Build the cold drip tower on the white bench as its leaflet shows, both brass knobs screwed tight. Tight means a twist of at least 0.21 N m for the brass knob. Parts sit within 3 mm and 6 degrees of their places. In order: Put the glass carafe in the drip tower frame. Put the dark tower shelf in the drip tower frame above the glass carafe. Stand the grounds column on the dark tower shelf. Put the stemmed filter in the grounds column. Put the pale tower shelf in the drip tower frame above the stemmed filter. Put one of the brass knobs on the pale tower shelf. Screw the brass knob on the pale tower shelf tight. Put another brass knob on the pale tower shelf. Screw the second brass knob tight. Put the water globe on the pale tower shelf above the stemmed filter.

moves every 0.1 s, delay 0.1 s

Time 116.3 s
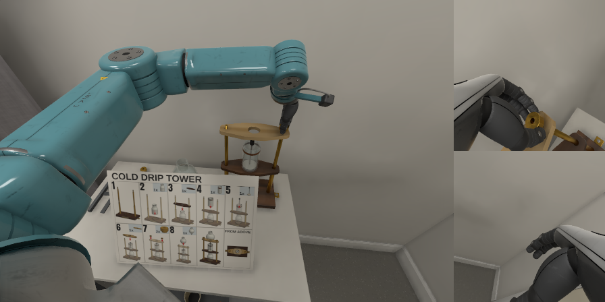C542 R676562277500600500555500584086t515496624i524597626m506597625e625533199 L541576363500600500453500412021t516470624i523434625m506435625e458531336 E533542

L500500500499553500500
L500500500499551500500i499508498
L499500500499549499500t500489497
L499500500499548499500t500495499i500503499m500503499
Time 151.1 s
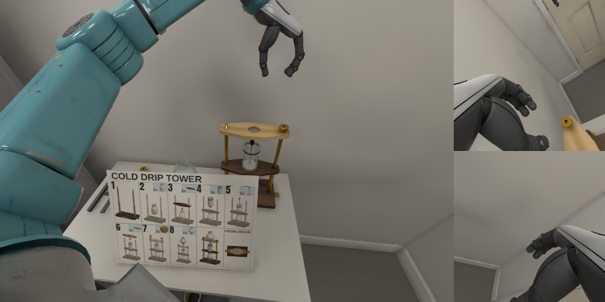C542 R676562277500600500555500584086t515496624i524597626m506597625e625533199 L528538366500600500401500483043t515482624i524424625m506424625e447520334 E533542

L463528509499481500500e457511496
L463530508499481500500
L463531508500481500500
L463531509500481500500
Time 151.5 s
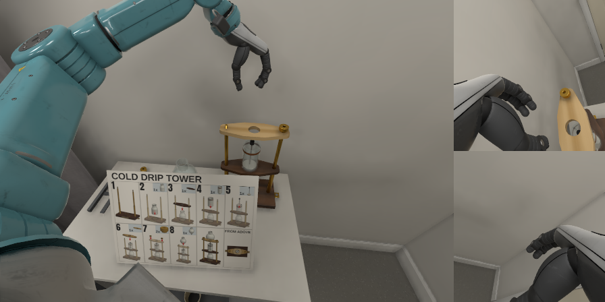C542 R676562277500600500555500584086t515496624i524597626m506597625e625533199 L512549370500600500410500456043t515482624i524424625m506424625e429525333 E533542

L463531509500481500500
L463532509499481501500
L463531509500481501500
L463531509500481500500
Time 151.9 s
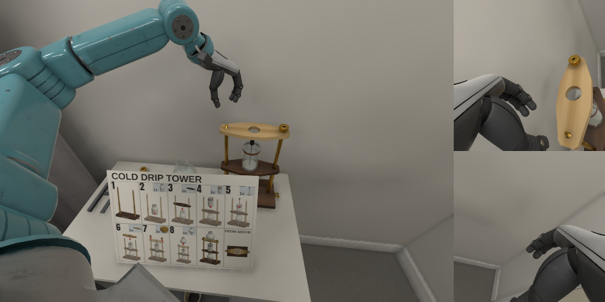C542 R676562277500600500555500584086t515496624i524597626m506597625e625533199 L497562374500600500426500433043t515482624i524424625m506424625e415531328 E533542

L463530508500481500500
L463530508500481500500
L464531509500481500500
L464531509500481500500
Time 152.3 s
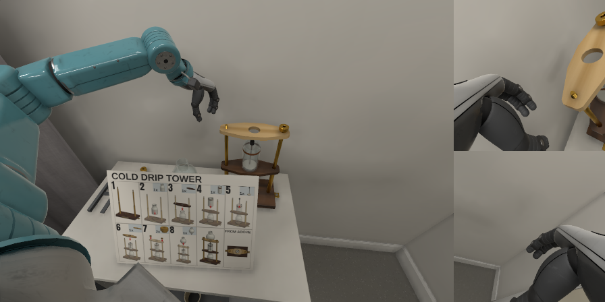C542 R676562277500600500555500584086t515496624i524597626m506597625e625533199 L481575377500600500447500415043t515482624i524424625m506424625e404536322 E533542

L463531509500481501500
L463531508500481501500
L463531508500481500500
L463531509500481500500
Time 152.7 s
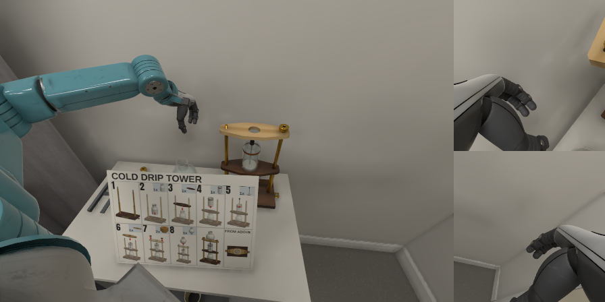C542 R676562277500600500555500584086t515496624i524597626m506597625e625533199 L465588381500600500473500404043t515482624i524424625m506424625e398539317 E533542

L463531509500481500500
L464530509500481500500
L463531509500481501500
L463531509500481501500
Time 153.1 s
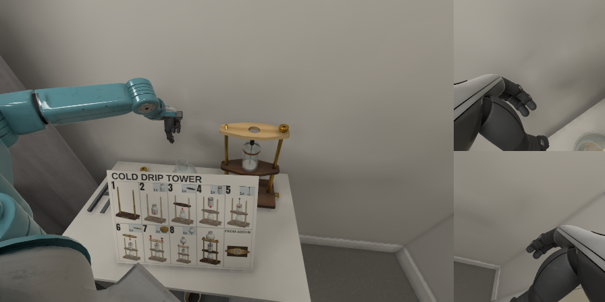C542 R676562277500600500555500584086t515496624i524597626m506597625e625533199 L450601385501600500500500400043t515482624i524424625m506424625e394541313 E533542

L463531509500481500500
L463531508500481500500
L464531508501481500500
L464530509501481501500
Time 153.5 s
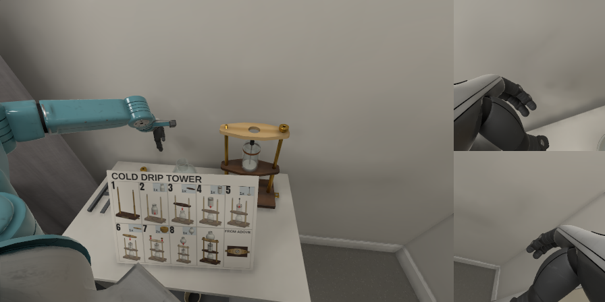C542 R676562277500600500555500584086t515496624i524597626m506597625e625533199 L434614388500600499528499404043t515482624i524424625m506424625e394543313 E533542

L463530509500481501500e508504508
L463530509500481500500
L464529509501481500500
L464532507500482501500
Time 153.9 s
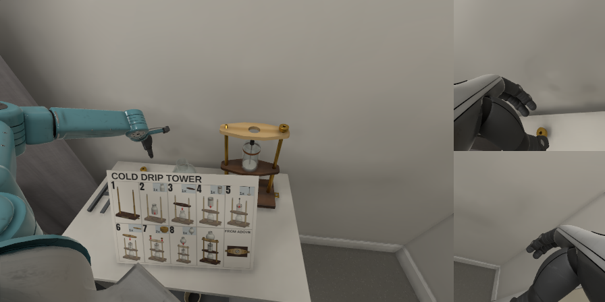C542 R676562277500600500555500584086t515496624i524597626m506597625e625533199 L417628393501600500556500417043t515482624i524424625m506424625e398546317 E533542

L468532508500484501500
L473531507500486500500
L484527504501491500500
L493522501501496500500
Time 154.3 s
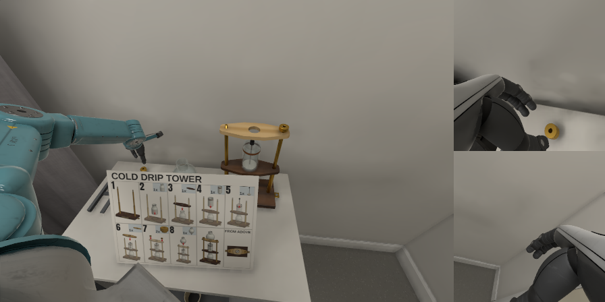C542 R676562277500600500555500584086t515496624i524597626m506597625e625533199 L405640395500600499572499431043t515482624i524424625m506424625e403551320 E533542

L498512500
L499504500
hold
hold
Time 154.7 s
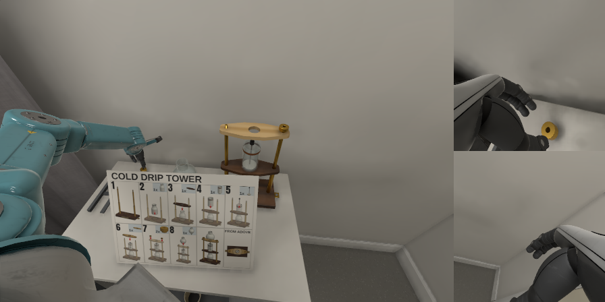C542 R676562277500600500555500584086t515496624i524597626m506597625e625533199 L403646396500600500575500433043t515482624i524424625m506424625e406555322 E533542

L501512500t501499500
L501523500t501495500i500502500m500502500
L501526499t500498500
L500521500t500494500i500507500m500507500
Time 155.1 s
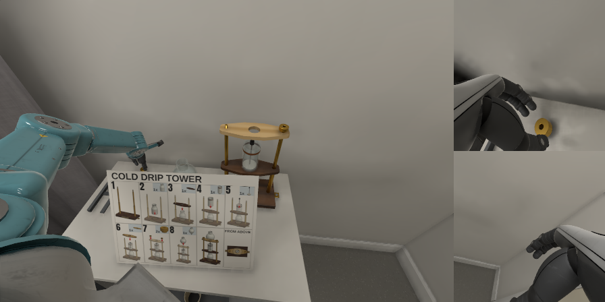C542 R676562277500600500555500584086t515496624i524597626m506597625e625533199 L403652396500600500574500433040t515480624i524425625m506425625e409558323 E533542

L500513500t500490500i500511500m500511500
Lt500498500i500503500m500503500
Lt500494499i500502500m500502499
Lt501489497i499504499m500504498
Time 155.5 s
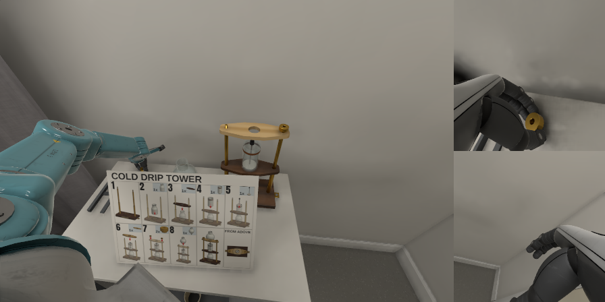C542 R676562277500600500555500584086t515496624i524597626m506597625e625533199 L403657396500600500574500433027t515474624i524433625m506432625e412562323 E533542

Lt501485496i499507498m500507498
Lt501488497
hold
Li499506499
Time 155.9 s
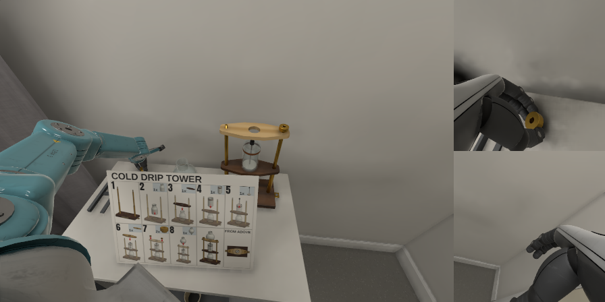C542 R676562277500600500555500584086t515496624i524597626m506597625e625533199 L403657396500600500574500433021t515470623i524434625m506434624e412562323 E533542

hold
L501492500e498492503
L504479499
L512468496
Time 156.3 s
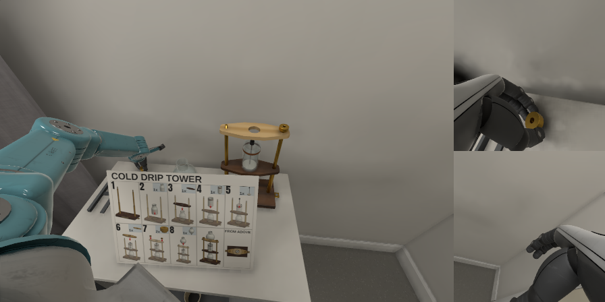C542 R676562277500600500555500584086t515496624i524597626m506597625e625533199 L404655396500600500574500433021t515470623i524434625m506434624e412561323 E533542

L525464492
L535463490
L538463489
L538463489
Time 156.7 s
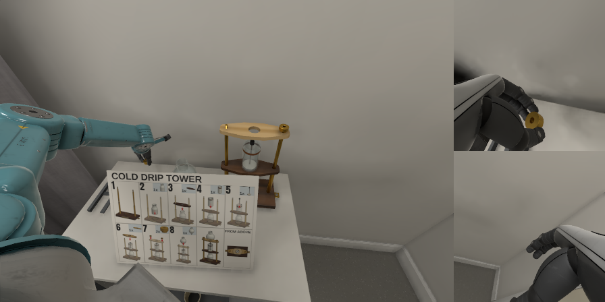C542 R676562277500600500555500584086t515496624i524597626m506597625e625533199 L415640392500600501574500433021t515470623i524434625m506434624e405552322 E533542

L538463489
L538463489
L539464489
L539464489
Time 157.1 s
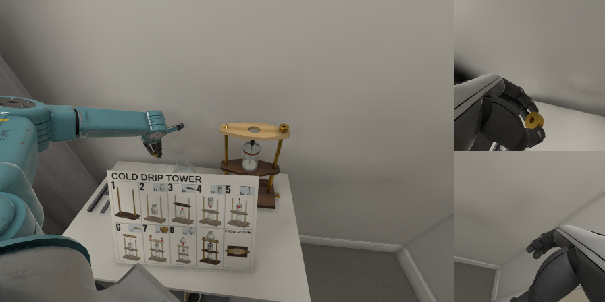C542 R676562277500600500555500584086t515496624i524597626m506597625e625533199 L430624388500600501574501433021t515470623i524434625m506434624e403547321 E533542

L539463489e511490509
L539463489
L538463489
L538464489
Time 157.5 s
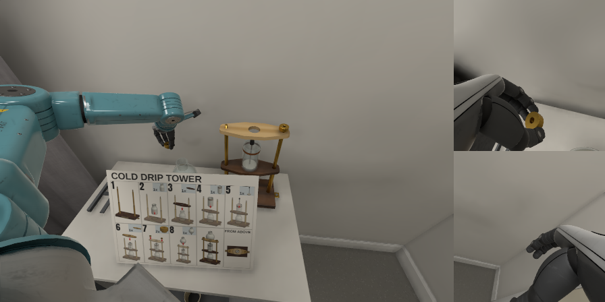C542 R676562277500600500555500584086t515496624i524597626m506597625e625533199 L447608383500600501574500433021t515470623i524434625m506434624e407543324 E533542

L538464489
L538463489
L538463489
L538463489e528485512
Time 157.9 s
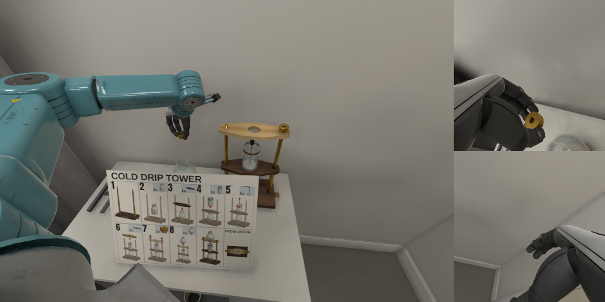C542 R676562277500600500555500584086t515496624i524597626m506597625e625533199 L462593378500600501574500433021t515470623i524434625m506434624e414539328 E533542

L539464489e531478511
L538463489e533471509
L538463489e534465506
L538463489e535462501
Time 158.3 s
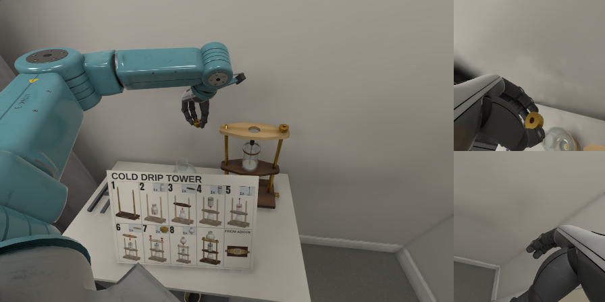C542 R676562277500600500555500584086t515496624i524597626m506597625e625533199 L479578373500600500574500433021t515470623i524434625m506434624e427531333 E533542

L538464489e537461498
L536475489e535465495
L533493490e535474495
L524509493e525485496
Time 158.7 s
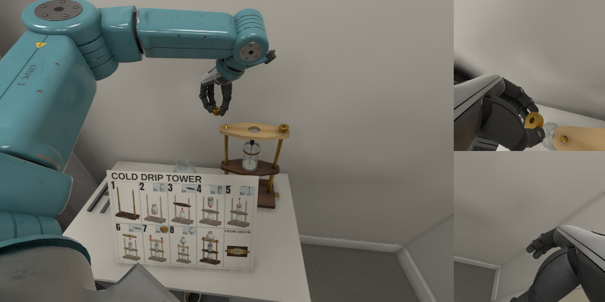C542 R676562277500600500555500584086t515496624i524597626m506597625e625533199 L494565369500600500575500433021t515470623i524434625m506434624e441515332 E533542

L512517497e514496499
L504515499e506502501
L500508500e502502501
hold
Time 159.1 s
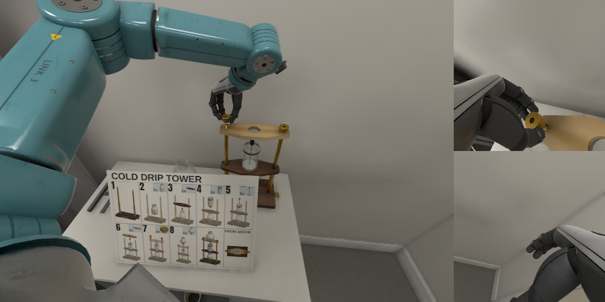C542 R676562277500600500555500584086t515496624i524597626m506597625e625533199 L499571367500600500575500433021t515470623i524434625m506434624e449512332 E533542

hold
L500500500t500489497m500505498
hold
L500502500
L500504500
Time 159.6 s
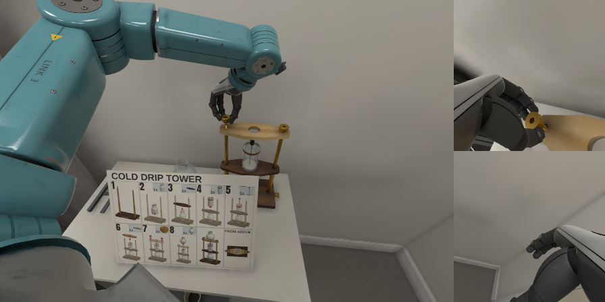C542 R676562277500600500555500584086t515496624i524597626m506597625e625533199 L499571368500600500574500433021t515470623i524434625m506434624e449512332 E533542

L500505500
L500505500
L500506500
L500506500
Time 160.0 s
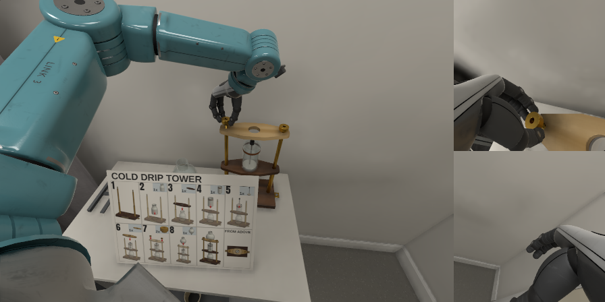C542 R676562277500600500555500584086t515496624i524597626m506597625e625533199 L499573368500600500574500433021t515470623i524434625m506434624e449513332 E533542

L500505500
L500505500
hold
hold
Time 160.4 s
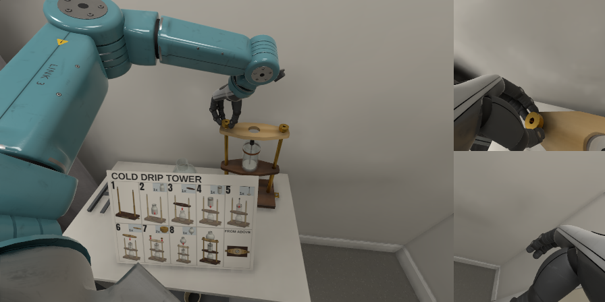C542 R676562277500600500555500584086t515496624i524597626m506597625e625533199 L499575368500600500574500433021t515470624i524434625m506434624e449514332 E533542

L500500500
hold
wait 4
L499501501500523500500
L499501501500546500500
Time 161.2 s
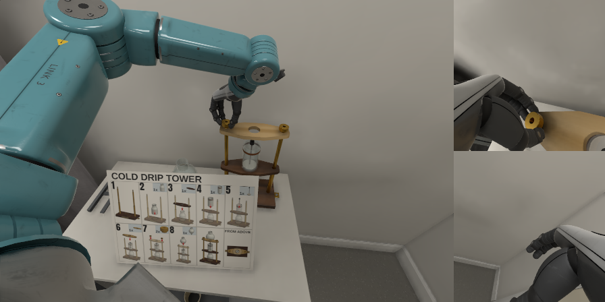C542 R676562277500600500555500584086t515496624i524597626m506597625e625533199 L499575368500600500566500425021t515470624i523434625m506434624e446514332 E533542

L499500500500556500500e449504495
L500501500500557500500
L500501500500558500500e448511489
L500500500500558500500
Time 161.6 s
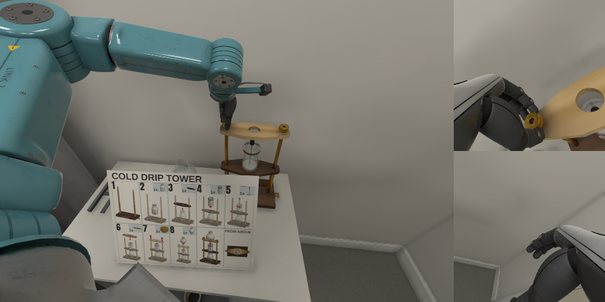C542 R676562277500600500555500584086t515496624i524597626m506597625e625533199 L499576368500600500502500400021t515470624i523434625m506434624e430516331 E533542

L500500500500555500500
L501501500500551499500
L501501500500548499500
L501500500500546500500
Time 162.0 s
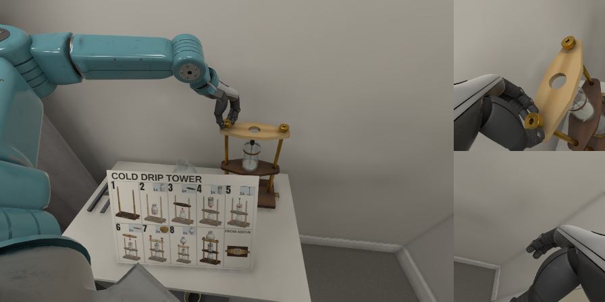C542 R676562277500600500555500584086t515496624i524597626m506597625e625533199 L499575367500600500431500427021t515470624i523435625m506434624e414522326 E533542

L501500500500545500500
Re500499500 L501500500500546500500e510514508
L501501500500547500500t501489497m500504499
L501501500500551500500t500495499i500502500m500502500
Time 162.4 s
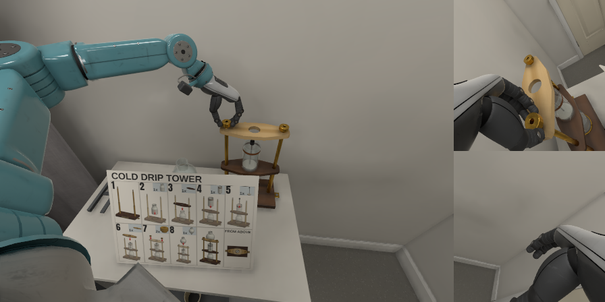C542 R676562277500600500555500584086t515496624i524597626m506597625e625533199 L499575368500600500401500484021t515471624i523435625m506435624e414528327 E533542

L502501499500554500500t499500500i500499500m500499500
L502501499500525500500t499501500
L501501499499481501500t500501500i500498500m500498500
L499500499500455501500
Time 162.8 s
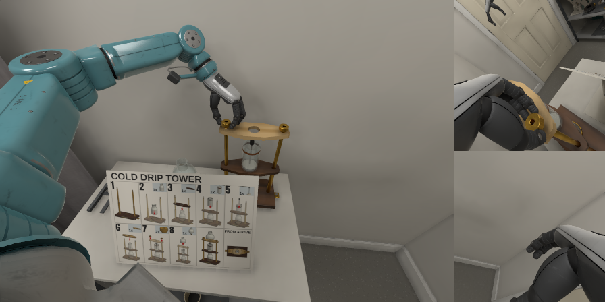C542 R676562277500600500555500584086t515496624i524597626m506597625e625533198 L499576368500600500402500522025t514474624i523434625m506434624e422531331 E533542

L499500498500450500500m500499500
L501500499500452500500
L501500500500454500500m500501500e489490492
L501499500500454500500
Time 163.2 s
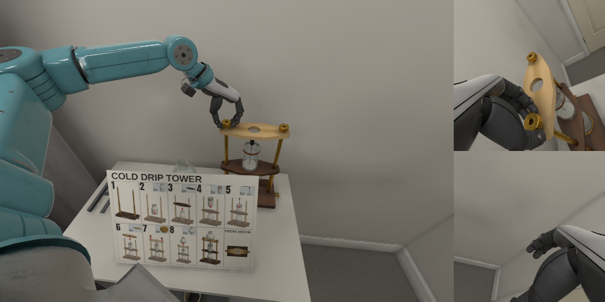C542 R676562277500600500555500584086t515496624i524597626m506597625e625533199 L499576368499600500408499462026t515473624i523432625m506433624e413530327 E533542

L500499499500452499500
L500500500500451499500
L500500501500449500500e525486509
L500500501500445500500
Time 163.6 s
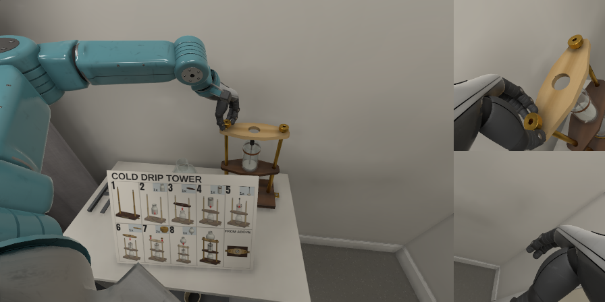C542 R676562277500600500555500584086t515496624i524597626m506597625e625533199 L499576367500600499453500412026t515473624i523432625m506433624e415526327 E533542

L501499500501443501500e546484513
L501500500500442501500
L500500500500442501500e554491509
L500501499500443501500e553492505
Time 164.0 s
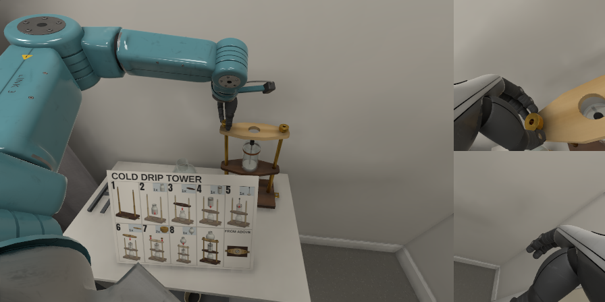C542 R676562277500600500555500584086t515496624i524597626m506597625e625533199 L499576368501600500532500405025t515473624i523432625m506433624e432520332 E533542

L500501499499443501500i500504500m501503501e553486499
L500500500499442501500t500501500
L500498500500467501500t500499500i501500500m500499501
L500500499500512501500t501492499i500501500m500501499
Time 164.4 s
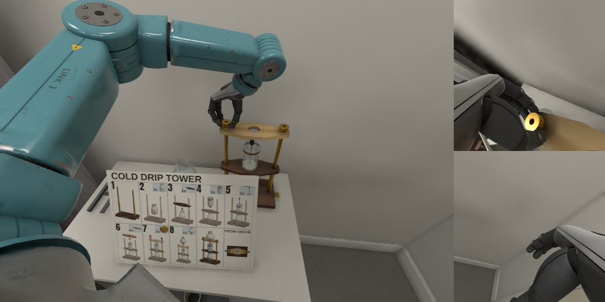C542 R676562277500600500555500584086t515496624i524597626m506597625e625533199 L499575368500600500590500457025t515474624i524435625m507434626e453516333 E533542

L500500499500544500500t501487497i499504498m499504497e466491498
L499500499500556500500t501487496i499505498m500505497
L499500500500558500500t500486496i499507498m500506498
L500500500500558500500e446505493
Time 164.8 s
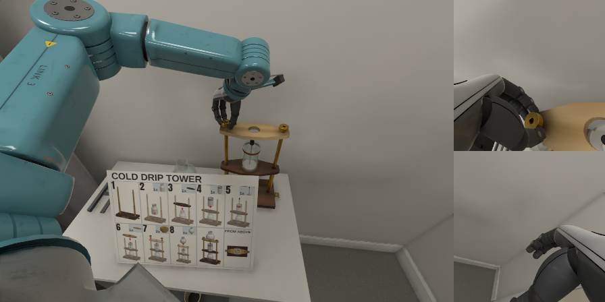C542 R676562277500600500555500584086t515496624i524597626m506597625e625533199 L499576368500600500550500414021t516470624i524434625m506434624e444515333 E533542

L500500500500557500500t499488497
L500500500499557500500
L500500500499556499500e456517488
L500500500500554499500
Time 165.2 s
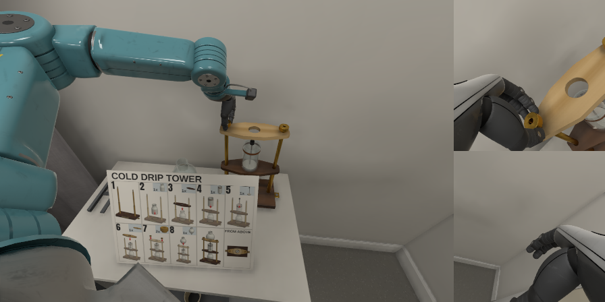C542 R676562277500600500555500584086t515496624i524597626m506597625e625533199 L499576367499600499462499408021t515470624i524435625m506434625e419521328 E533542

L500500500500551499500
L500500500500547499500
L500500500500545499500
L501499501500545500500
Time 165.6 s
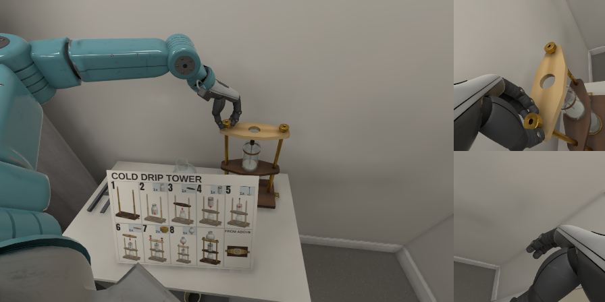C542 R676562277500600500555500584086t515496624i524597626m506597625e625533199 L499576367500600500416499446021t514471624i524436625m506434625e413525326 E533542

Re500499500 L501499501500546500500e515517510
L501500500500549500500t501491498i499503499m500504499
L501500500500553500500t500497499i500501500m500501500
L501500499500542499500t499500500i500499500m500499500
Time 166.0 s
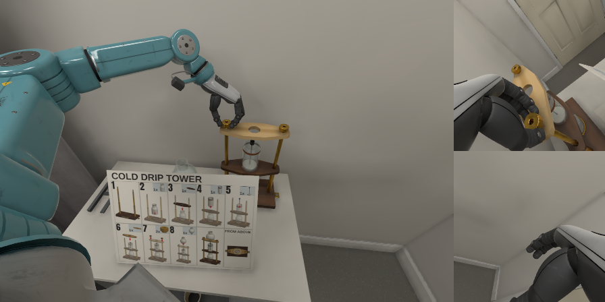C542 R676562277500600500555500584086t515496624i524597626m506597625e625533199 L499576368499600500401500512021t515471624i524435625m506435625e418531329 E533542

L501500499500503500500t499501500i500499500m500498500
L500500499500465501500t499501500i500497500m500497500
L499500499500451501500
L500500499500451500500
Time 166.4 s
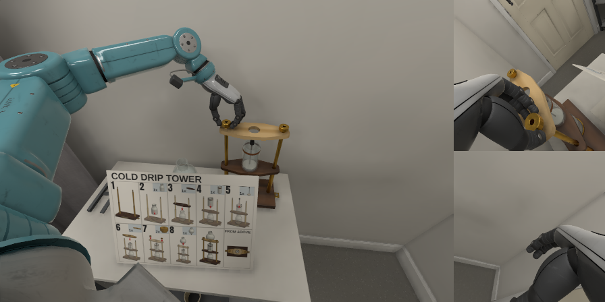C542 R676562277500600500555500584086t515496624i524597626m506597625e625533199 L499576368499600500400500503026t514474624i524433625m506432625e420532331 E533542

L501500500500453500500t500501500m500499500e482490491
L501500500500454499500i500499500
L500499499500453499500t500501500m500499500
L500500499500451500500
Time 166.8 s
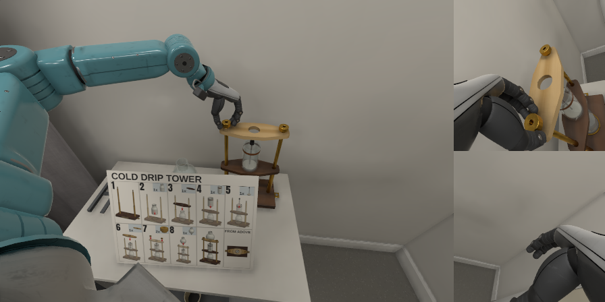C542 R676562277500600500555500584086t515496624i524597626m506597625e625533199 L499576368500600500420500440028t514475624i524432625m506431625e412529327 E533542

L501500501501448500500t501501500i500499500
L501500501501445500500e533486512
L500500501500444500500
L500499501500443501500
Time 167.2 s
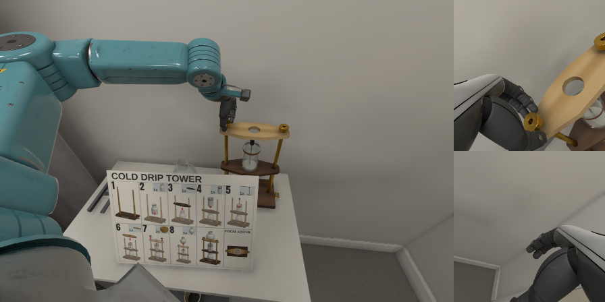C542 R676562277500600500555500584086t515496624i524597626m506597625e625533199 L499576368501600500493500400030t515475624i524431625m506431625e424524331 E533542

L500500500500442501500e553491511
L500501499500442501500e554491507
L500501499499443501500t500496500i500502500m500503500e554481500
L500501499499443501500t500495500i500504500m500504500e556475494
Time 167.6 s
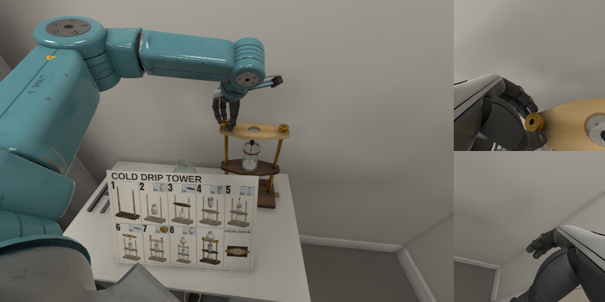C542 R676562277500600500555500584086t515496624i524597626m506597625e625533199 L499576368501600500561500421030t515476624i524431625m506431625e440521334 E533542

L500498500500447501500t500495500m500504500e547484493
L501498500501468501500t500501500i500504500m500504500
L500500500500489500500t501496499i499500500m500501500
Lt501491497i499502499m500503498
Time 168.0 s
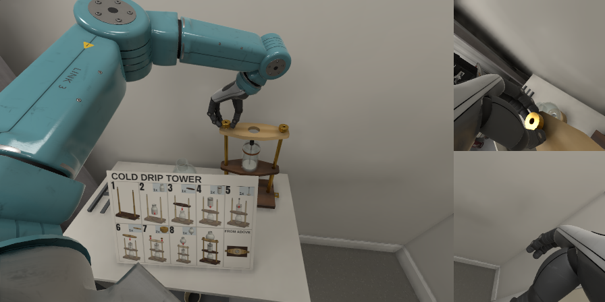C542 R676562277500600500555500584086t515496624i524597626m506597625e625533199 L499576368500600500595500469024t515473625i524434625m506434625e458515332 E533542

L500500499500500500500t502485496i499504499m500505498
Li499505499m500505498
Li499506498
L499500500500514500500t501487497i499507498m500506498
